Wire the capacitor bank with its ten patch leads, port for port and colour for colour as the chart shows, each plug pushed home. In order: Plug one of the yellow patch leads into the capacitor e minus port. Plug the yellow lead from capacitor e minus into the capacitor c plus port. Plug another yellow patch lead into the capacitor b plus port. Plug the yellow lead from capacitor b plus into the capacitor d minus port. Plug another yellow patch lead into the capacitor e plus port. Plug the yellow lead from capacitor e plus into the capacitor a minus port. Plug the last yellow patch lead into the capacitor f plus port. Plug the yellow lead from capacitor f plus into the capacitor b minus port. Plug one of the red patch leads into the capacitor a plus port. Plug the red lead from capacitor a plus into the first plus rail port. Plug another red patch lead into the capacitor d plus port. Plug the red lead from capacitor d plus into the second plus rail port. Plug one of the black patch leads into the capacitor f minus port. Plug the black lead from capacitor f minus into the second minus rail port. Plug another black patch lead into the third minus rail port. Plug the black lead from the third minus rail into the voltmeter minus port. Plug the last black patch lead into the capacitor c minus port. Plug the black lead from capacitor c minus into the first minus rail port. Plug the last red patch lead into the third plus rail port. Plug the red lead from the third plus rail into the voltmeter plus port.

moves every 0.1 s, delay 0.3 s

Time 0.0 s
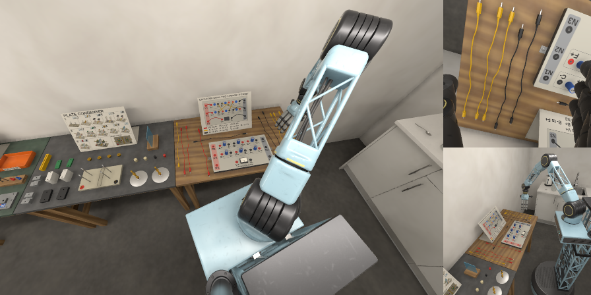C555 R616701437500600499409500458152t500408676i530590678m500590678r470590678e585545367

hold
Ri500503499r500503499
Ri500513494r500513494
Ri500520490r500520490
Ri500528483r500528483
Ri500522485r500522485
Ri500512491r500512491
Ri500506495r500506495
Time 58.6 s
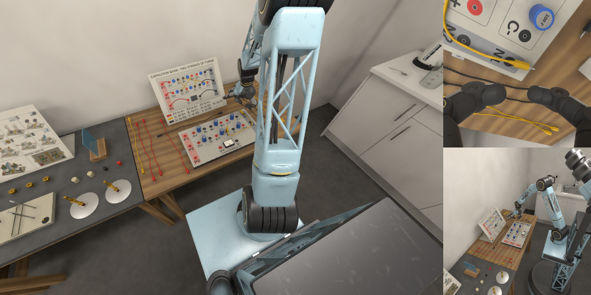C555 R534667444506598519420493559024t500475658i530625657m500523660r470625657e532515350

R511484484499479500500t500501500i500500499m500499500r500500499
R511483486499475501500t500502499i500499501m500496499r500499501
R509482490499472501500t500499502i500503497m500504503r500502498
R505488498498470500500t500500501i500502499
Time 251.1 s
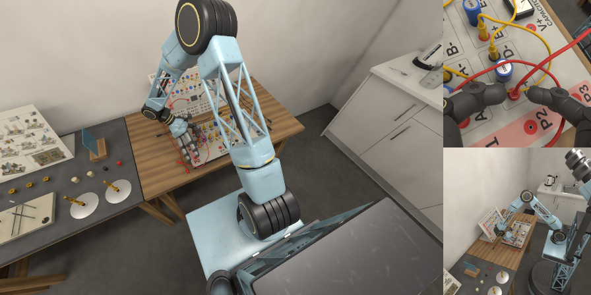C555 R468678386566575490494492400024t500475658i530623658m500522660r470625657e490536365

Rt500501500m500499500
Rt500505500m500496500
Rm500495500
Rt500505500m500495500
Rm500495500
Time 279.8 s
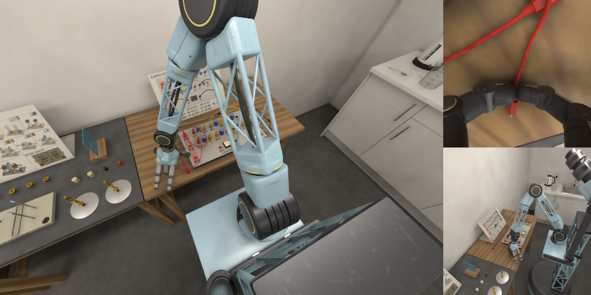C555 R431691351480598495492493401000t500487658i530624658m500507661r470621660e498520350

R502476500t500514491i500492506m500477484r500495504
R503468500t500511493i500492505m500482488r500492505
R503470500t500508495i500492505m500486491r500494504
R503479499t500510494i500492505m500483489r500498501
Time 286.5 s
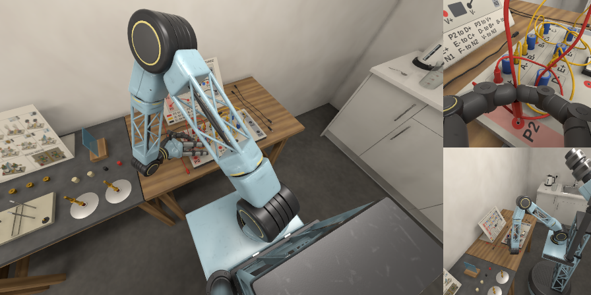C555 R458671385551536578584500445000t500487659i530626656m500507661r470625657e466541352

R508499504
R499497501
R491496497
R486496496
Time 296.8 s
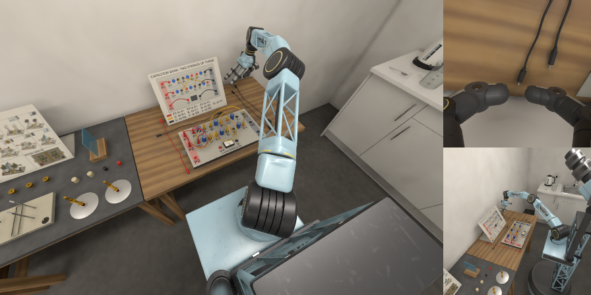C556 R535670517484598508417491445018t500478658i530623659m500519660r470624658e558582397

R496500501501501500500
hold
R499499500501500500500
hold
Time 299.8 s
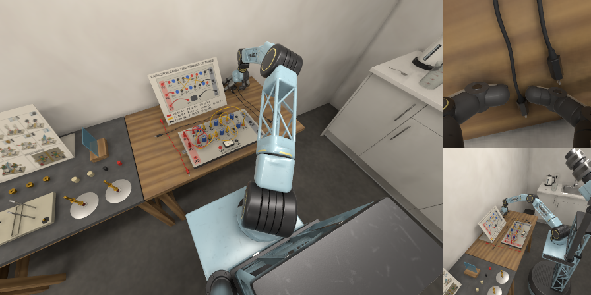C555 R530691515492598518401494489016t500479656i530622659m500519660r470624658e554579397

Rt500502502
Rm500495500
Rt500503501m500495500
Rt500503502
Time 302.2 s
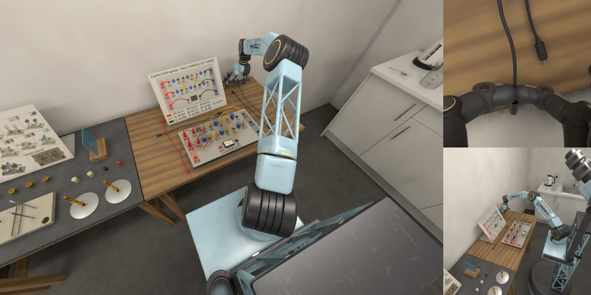C555 R530678513491598518401493489000t500486658i530599675m500506661r470598675e555570394

Ri500515492r500515492
Ri500515491
Ri500514491r500514491
Ri500513490r500514490
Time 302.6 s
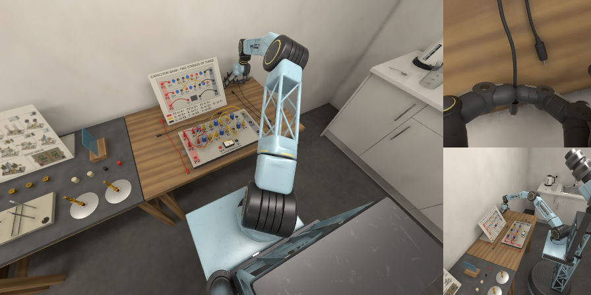C555 R530678513491598518401493489000t500486658i530600674m500506661r470597675e555570394

Ri500513489r500514490
Ri500510491r500511491
Rr500506494
Rr500505495
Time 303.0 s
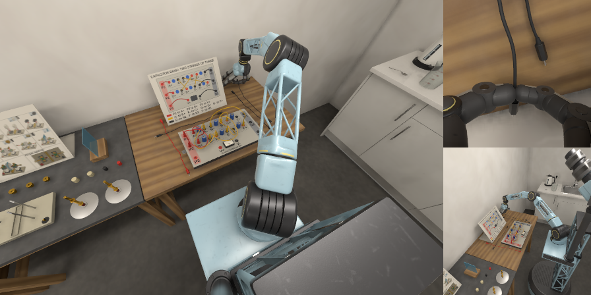C555 R530678513491598518401493489000t500486658i530620661m500506661r470620661e555570394

Rr500505495
hold
Rr500505495
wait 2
R504498498499501500500
R510495495497502500500r500504496
R520489490494505500500
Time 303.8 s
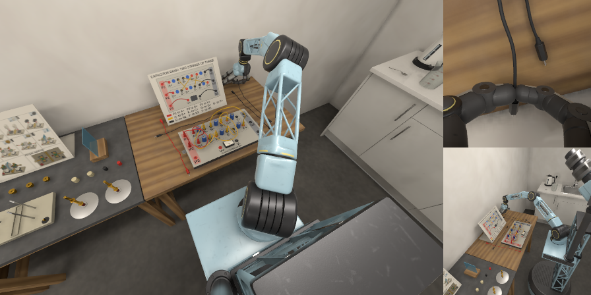C555 R530678513491598518401493489000t500486658i530626655m500506661r470624657e555570394

R529483485491508500500
R534473476488511500500
R533465465484514500500
R526457457482517501500
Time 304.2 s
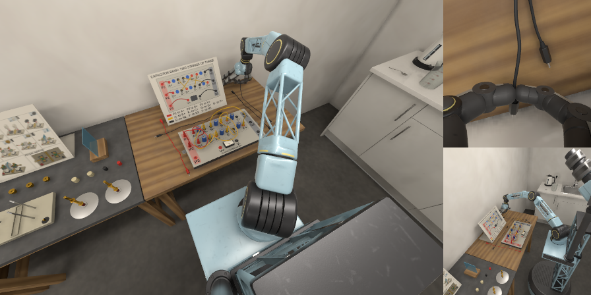C555 R534676511491599514401492493000t500486658i530626655m500506661r470625657e556570393

R516454451482518502500
R505453448482517504500
R497454446483516505500
R489457445483516505500
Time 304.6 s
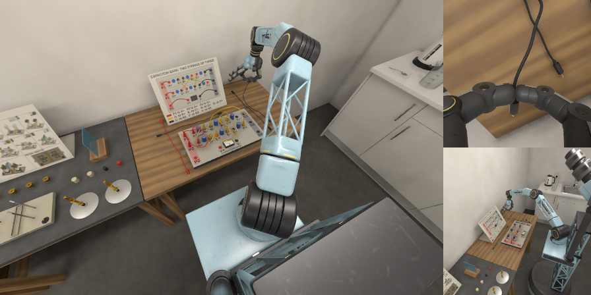C555 R547663498491600496401492514000t500486658i530626655m500506661r470625656e560562389

R483459444483516506500
R478463444484515508500
R474467443484515509500
R470473442484515510500
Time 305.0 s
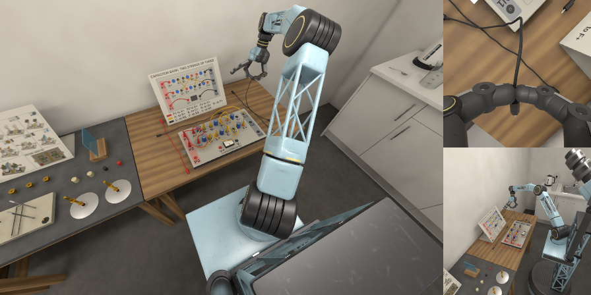C556 R547644475482596478408492539000t500486658i530626655m500506661r470625656e563547378

R466479441483514511500
R464491442483514514500
R463504444483513516500
R466521451483511517500
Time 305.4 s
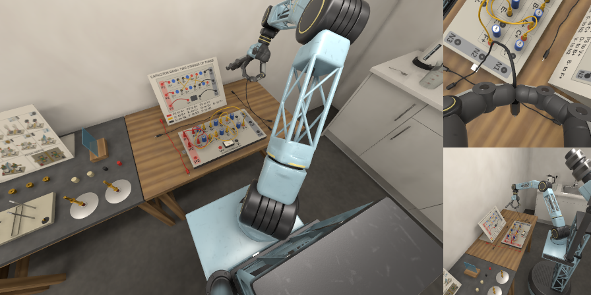C555 R536630452465587465420492560000t500486658i530626655m500506661r470626656e565533366

R471538459484509517500
R478552470485506516500
R486559480487504515500e517541534
R492560489489502513500e508545539
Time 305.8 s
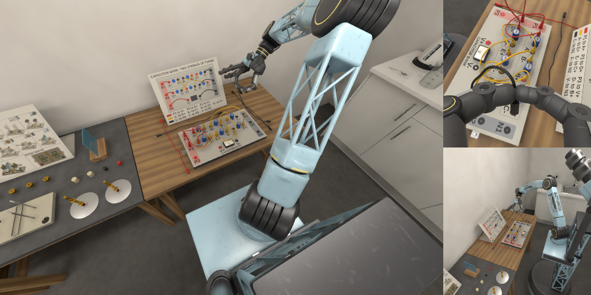C555 R520630429443569456434493575000t500486658i530626655m500506661r470626656e569528358

R496555494491501511500e508546535
R499543497494500508500
R501530499497500505500
R500517500499500502500
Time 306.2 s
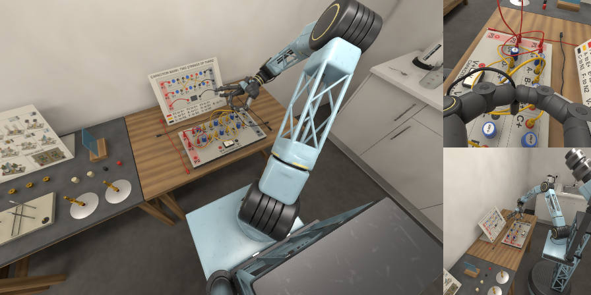C555 R513653419427546449440494580000t500486658i530626655m500506661r470626656e576543370

hold
hold
hold
hold
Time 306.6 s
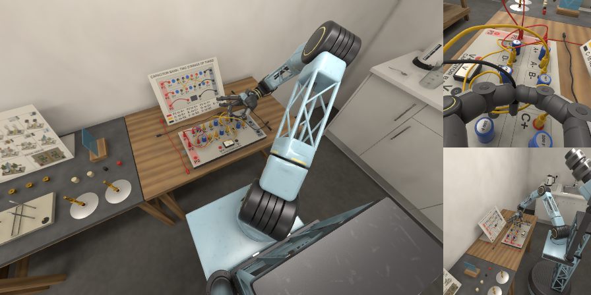C556 R513666418424536446440494580000t500486658i530626655m500506661r470626656e579556378

hold
R503499493
R505499486500500499500
R507499481501501498500
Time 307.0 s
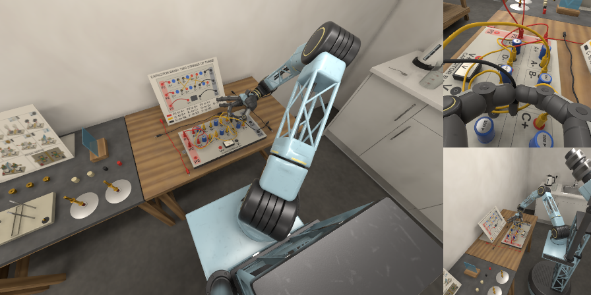C555 R513666418424537446441494580000t500486658i530626655m500506661r470626656e579556378

R507501481
R504505487501500499500
R500509494
R498507498
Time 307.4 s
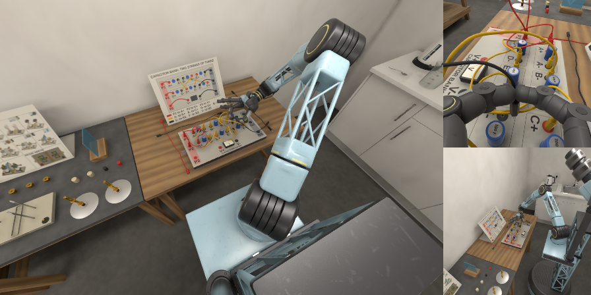C555 R515666413424538447441494581000t500486658i530626655m500506661r470626656e581551374

hold
hold
hold
hold
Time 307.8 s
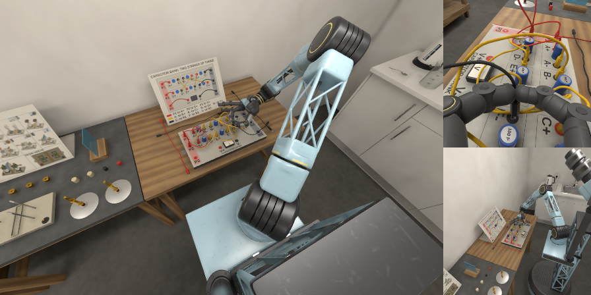C556 R515669410424539447441494581000t500486658i530626655m500506661r470626656e581552374

hold
R504499503
R507499505
R507502505
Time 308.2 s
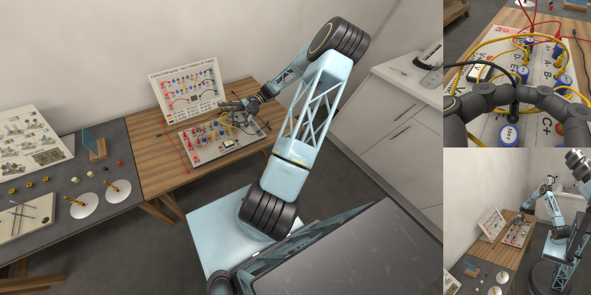C555 R515669410424539447441494580000t500486658i530626655m500506661r470626656e581552374

R503505502
R498504499
R494502496
R492500494
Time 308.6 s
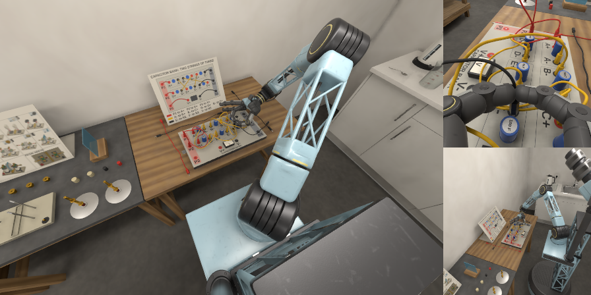C555 R518669412424539447441494580000t500486658i530626655m500506661r470626656e582553375

R493500495
R496500497
hold
hold
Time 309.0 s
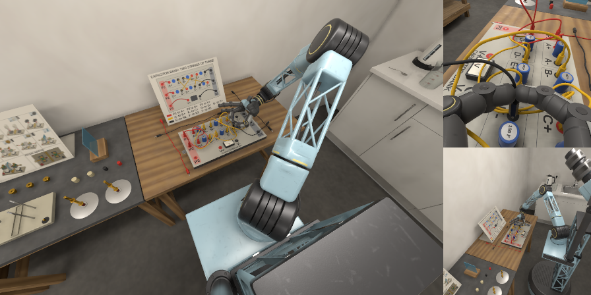C555 R515670410424539447441494580000t500486658i530626655m500506661r470626656e581553375

Rr500502498
R500499499
R500494500
R500488500
R499480500
R499475499
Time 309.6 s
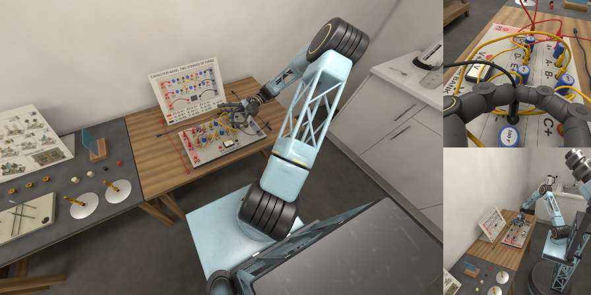C555 R515670409424539447441494580000t500486658i530626655m500506661r470626656e581553375

R499472499
R498473498
R495481497
R493492495
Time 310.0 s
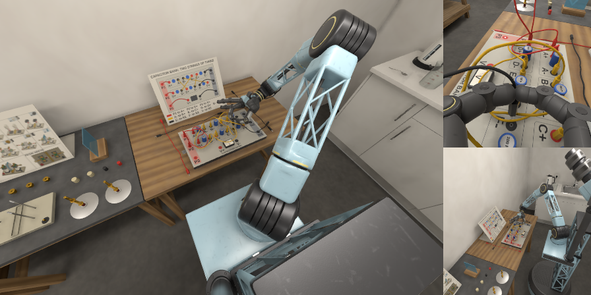C555 R515661409425539447441494581000t500486658i530626655m500506661r470626656e580548372

R493505495
R496513497
R499519499
R500520500
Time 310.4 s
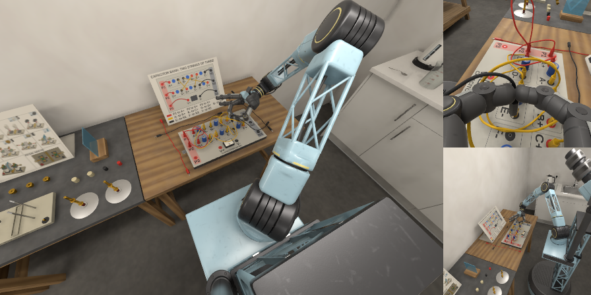C555 R513655408425539447441494580000t500486658i530626655m500506661r470626656e578542368

R501518500
R501515500
R501509501
hold
